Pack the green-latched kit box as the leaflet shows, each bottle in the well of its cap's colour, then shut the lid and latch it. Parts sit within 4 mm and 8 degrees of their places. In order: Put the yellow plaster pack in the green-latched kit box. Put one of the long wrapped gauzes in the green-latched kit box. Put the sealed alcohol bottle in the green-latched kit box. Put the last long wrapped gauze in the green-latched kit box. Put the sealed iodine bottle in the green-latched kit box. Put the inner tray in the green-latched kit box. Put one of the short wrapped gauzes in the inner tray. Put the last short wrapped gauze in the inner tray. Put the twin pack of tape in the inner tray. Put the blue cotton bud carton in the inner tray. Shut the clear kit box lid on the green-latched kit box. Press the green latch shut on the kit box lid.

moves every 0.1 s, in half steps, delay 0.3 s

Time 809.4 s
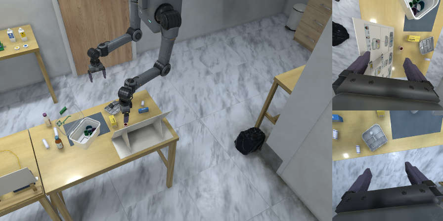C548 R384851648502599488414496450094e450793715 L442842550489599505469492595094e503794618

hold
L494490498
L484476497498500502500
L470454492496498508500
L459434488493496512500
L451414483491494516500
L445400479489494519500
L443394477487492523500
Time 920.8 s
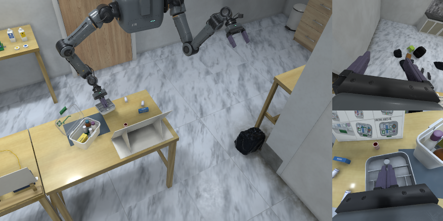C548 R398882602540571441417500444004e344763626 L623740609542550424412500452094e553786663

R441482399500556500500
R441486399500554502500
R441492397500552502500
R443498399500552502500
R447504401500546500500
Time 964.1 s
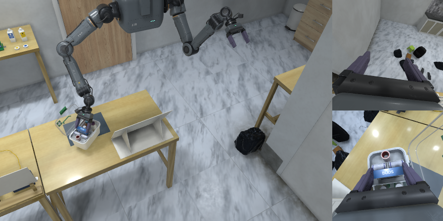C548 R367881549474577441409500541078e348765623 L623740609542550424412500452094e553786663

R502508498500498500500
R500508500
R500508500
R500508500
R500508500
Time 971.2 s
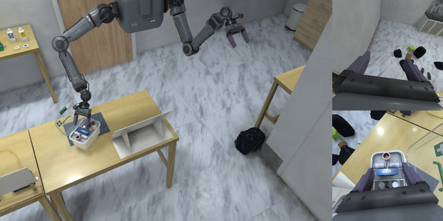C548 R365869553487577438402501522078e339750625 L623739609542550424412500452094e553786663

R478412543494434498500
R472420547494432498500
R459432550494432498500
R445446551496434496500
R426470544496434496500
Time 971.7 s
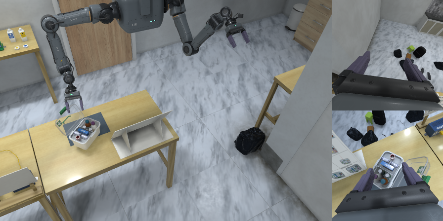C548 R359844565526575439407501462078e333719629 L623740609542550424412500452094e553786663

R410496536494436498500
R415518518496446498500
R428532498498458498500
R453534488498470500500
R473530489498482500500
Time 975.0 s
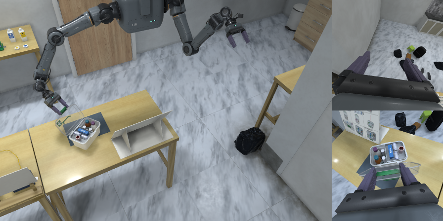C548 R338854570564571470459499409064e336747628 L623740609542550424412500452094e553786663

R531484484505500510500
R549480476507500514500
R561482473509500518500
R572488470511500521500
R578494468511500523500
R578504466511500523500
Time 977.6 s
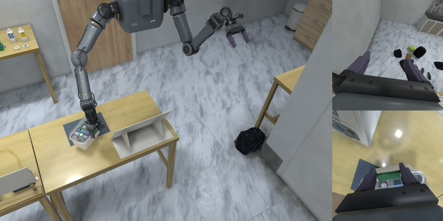C548 R392886546502600500459500409064e376767599 L623740609542550424412500452094e553786663

R502504498
R502504498500500502500
R502504498
R502504498
R502506498500500500500
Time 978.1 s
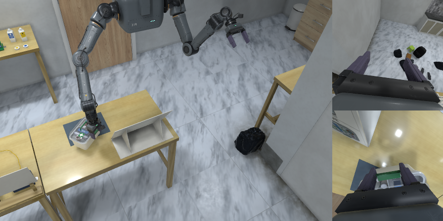C548 R392888545501600500459500409064e378768598 L623740609542550424412500452094e553786663

hold
hold
hold
R500498500500500500500
hold
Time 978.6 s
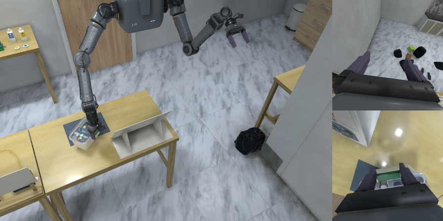C548 R392889545500600501459501409064e379769598 L623740609542550424412500452094e553786663

hold
hold
R500498500
hold
hold
hold
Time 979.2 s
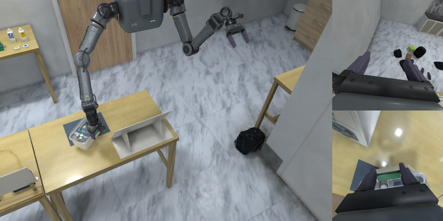C548 R392888545500600500459500409064e379768598 L623740609542550424412500452094e553786663

R500502500500500500509
hold
hold
hold
hold
hold
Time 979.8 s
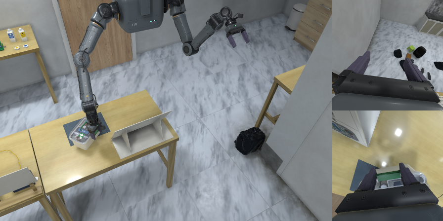C548 R392888545500600500459500409066e379769598 L623740609542550424412500452094e553786663

R500498500502500502500
R498490502503500510500
R498484504507500518500
R498480504509498520500
R498478502507498518500
R496486502505500512500
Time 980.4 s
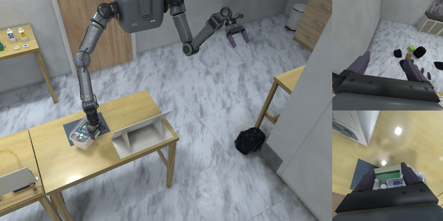C548 R392887546495600502459500409073e381768597 L623740609542550424412500452094e553786663

hold
hold
R500500500500500500460
R500500498500500500460
R500500500500500500460
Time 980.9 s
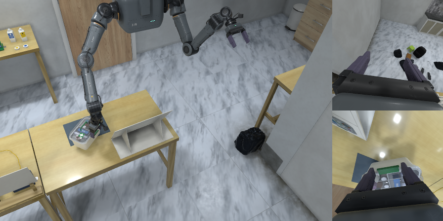C548 R391884546484598507459500409073e386767595 L623740609542550424412500452094e553786663

hold
R500500500
R500500500500500500466
hold
R500500500
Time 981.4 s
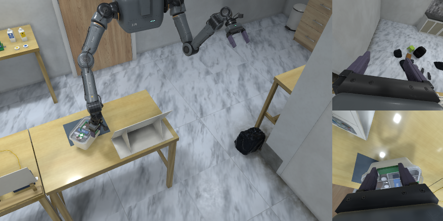C548 R391884546484598507459500409044e386767594 L623740609542550424412500452094e553786663

hold
hold
hold
hold
R502510498
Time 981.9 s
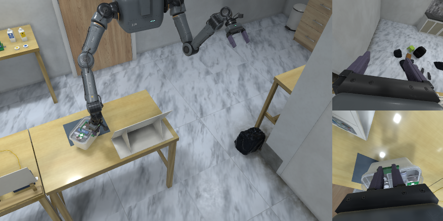C548 R391884546484598507459500409024e386767594 L623740609542550424412500452094e553786663

R502518498
R504524498
R504524498
R500520500
R496516502
R492512504
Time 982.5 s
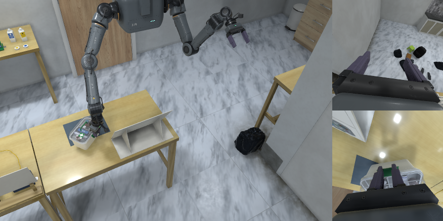C548 R392888545484598507459500409024e393771595 L623740609542550424412500452094e553786663

R492508504
R494504502
hold
hold
hold
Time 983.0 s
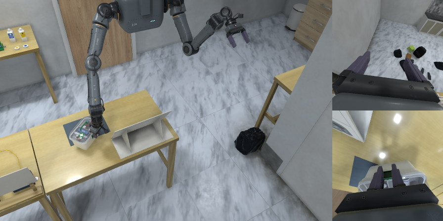C548 R391891546484598507459500409024e396773595 L623739609542550424412500452094e553786663

R500482500
R502462500500500500540
R504438494500500500540
R510420495500500500540
R512408495500500498540
R506404498502502500540
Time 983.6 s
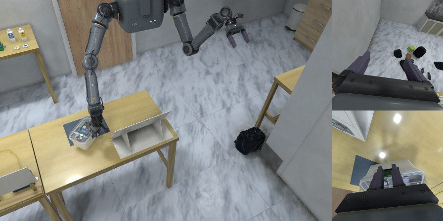C548 R391885546484598507459500409024e386767594 L623740609542550424412500452094e553786663

R506406498502502500528
R506414496
R504434498
R504456500
R502478502
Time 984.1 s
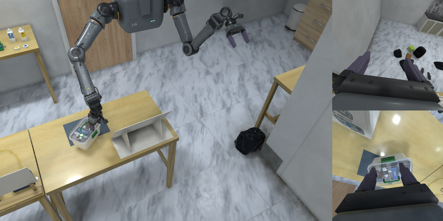C548 R394860545484599506459499409068e372753594 L623739609542550424412500452094e553786663

hold
hold
hold
hold
hold
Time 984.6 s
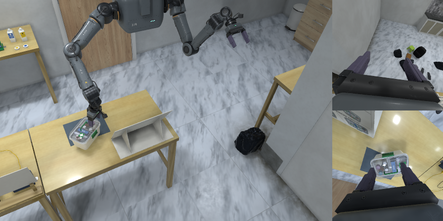C548 R394852545484598507458500409069e370751594 L623740609542550424412500452094e553786663

hold
hold
hold
hold
hold
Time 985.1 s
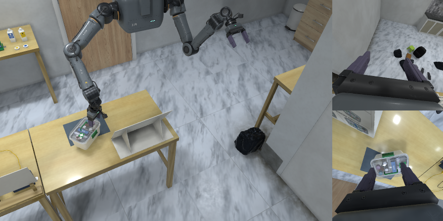C548 R394852545484598507458500409069e370751594 L623740609542550424412500452094e553786663

hold
hold
hold
hold
hold
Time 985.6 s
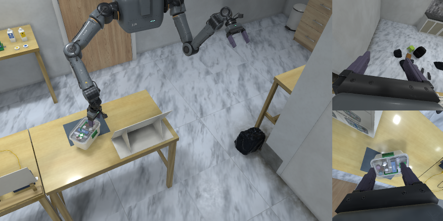C548 R394852545484598507458500409069e370751594 L623740609542550424412500452094e553786663

done
